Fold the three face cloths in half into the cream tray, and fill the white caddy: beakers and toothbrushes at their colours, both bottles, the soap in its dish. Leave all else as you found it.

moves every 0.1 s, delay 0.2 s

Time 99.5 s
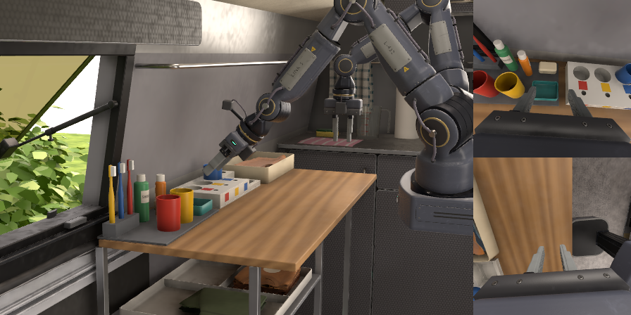C509 R583563748500600500594500465030e647460743 L483570655434571525535500594064e569467627

L487507463
L488506465
L491505472
L493503477
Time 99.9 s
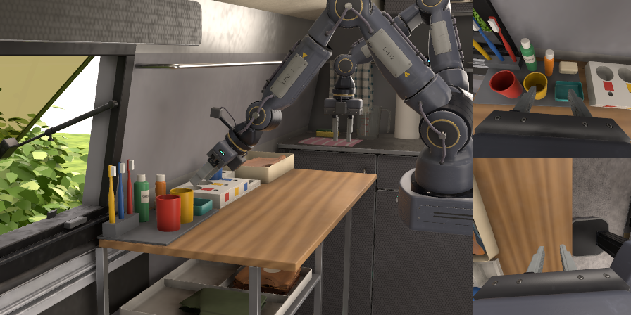C509 R583563748500600500594500465030e648460743 L477573638434571525535500594064e562470610

L496501487
hold
hold
hold
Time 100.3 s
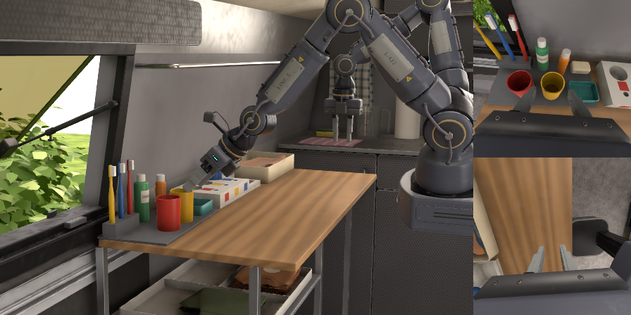C509 R583563748500600500594500465030e648460743 L474575630434571525535500594064e559472600

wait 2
L501500500
L501500501
L501500501
hold
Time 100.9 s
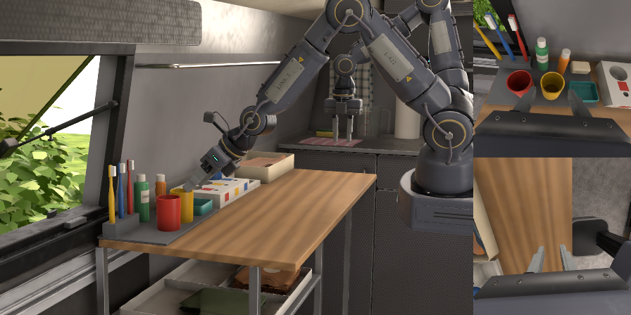C509 R583563748500600500594500465030e647460743 L474575630434571525535500594064e559472600

hold
L498503501
L494507502
L492509503
